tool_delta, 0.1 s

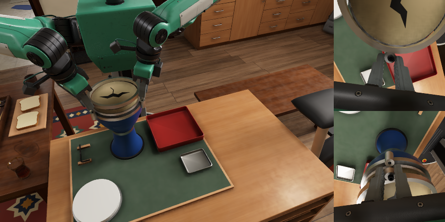R -260 444 523, 15 98 16, -75 1 66, 17. L -92 443 580, -20 98 4, 19 0 98, 17. Base. Camera 753, -3 68 74, 100 4 0

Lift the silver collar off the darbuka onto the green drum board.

R500496496498499500483 L498497496499501500483 B500500500
